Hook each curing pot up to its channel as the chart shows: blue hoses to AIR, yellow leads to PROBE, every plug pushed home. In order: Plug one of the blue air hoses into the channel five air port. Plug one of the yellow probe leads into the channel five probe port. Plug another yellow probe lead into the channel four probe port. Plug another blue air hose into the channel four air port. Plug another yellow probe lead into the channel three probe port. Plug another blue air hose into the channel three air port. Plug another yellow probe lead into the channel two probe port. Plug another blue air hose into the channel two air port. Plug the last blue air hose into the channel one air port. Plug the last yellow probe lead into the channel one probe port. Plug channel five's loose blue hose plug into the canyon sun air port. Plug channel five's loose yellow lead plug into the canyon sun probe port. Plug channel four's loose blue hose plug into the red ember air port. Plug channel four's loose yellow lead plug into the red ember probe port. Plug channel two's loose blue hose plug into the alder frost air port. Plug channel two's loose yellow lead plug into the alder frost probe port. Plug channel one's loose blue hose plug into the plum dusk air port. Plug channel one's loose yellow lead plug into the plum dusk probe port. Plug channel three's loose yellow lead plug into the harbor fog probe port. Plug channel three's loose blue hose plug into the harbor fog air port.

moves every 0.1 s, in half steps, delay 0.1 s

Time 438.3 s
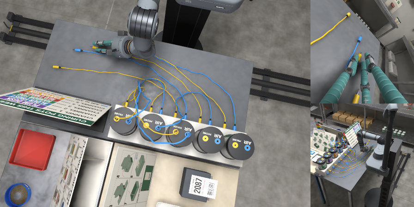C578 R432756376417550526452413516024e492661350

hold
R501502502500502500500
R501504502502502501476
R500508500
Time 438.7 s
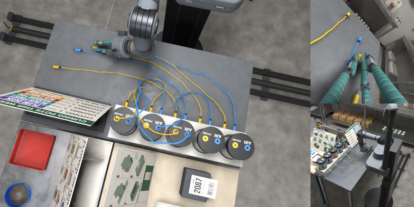C578 R433756377417550527453413516024e492661350

R499510502501500498500
hold
hold
hold
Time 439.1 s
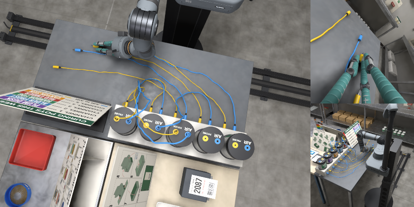C578 R433758377418550527452414516015e492662350

hold
hold
hold
hold
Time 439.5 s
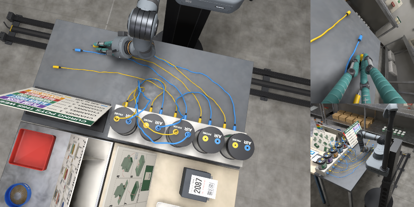C578 R433758377418550527452414516014e492662350

hold
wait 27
R500500500500500500511
hold
hold
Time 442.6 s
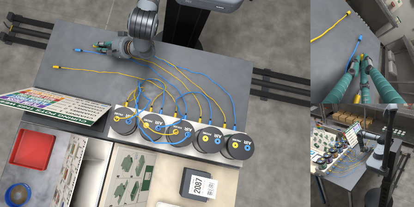C578 R433758377418550527452414516015e492662350

hold
hold
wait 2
R500504500
R500506500
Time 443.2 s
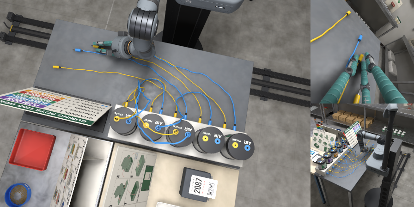C578 R433758377418550527452414516024e492662350

R501508498
R500500500
hold
hold
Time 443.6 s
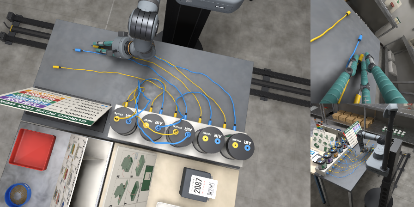C578 R433758377418550527453413516025e492662350

R500500500
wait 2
R500502500
R500506500500500500476
R500508500
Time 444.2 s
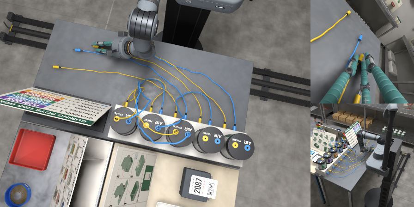C578 R433758377418550527453413516024e492663350

R500510500
hold
R498508499
hold
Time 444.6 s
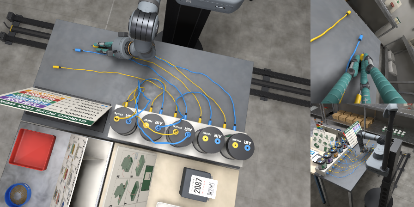C578 R433758377417549527453413516016e492664349

hold
hold
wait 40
R498504499
R500494500499500496500
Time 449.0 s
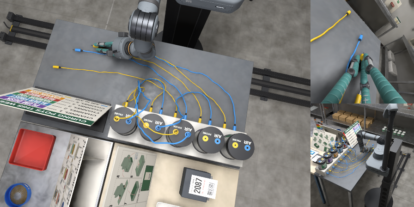C578 R433758377417550527453413516015e492663349

R501480498495502494500
R506454495492506491500
R512432489490508486500
R517416478486510483500
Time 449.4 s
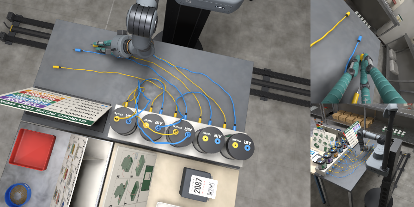C578 R434752376421555527448417520015e491649352

R521408471483514480500
R526406464482514478500
R528408456482514478500
R529410452482514478500
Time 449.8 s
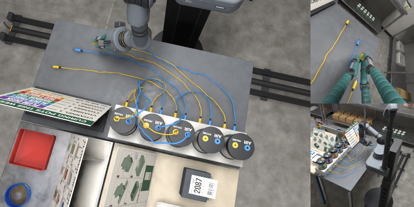C578 R439732369433570524439429536015e491619361

R532412449480516477500e515402565
R536416444480516477500e520418563
R539420441479514475500
R543428434479514475500
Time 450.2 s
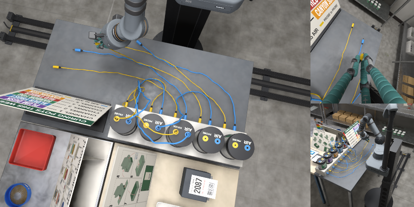C578 R446713358448584519433447552015e495600375

R549432429479516475500
R551434428479516475500
R553434429477514474500
R553434429477514472500
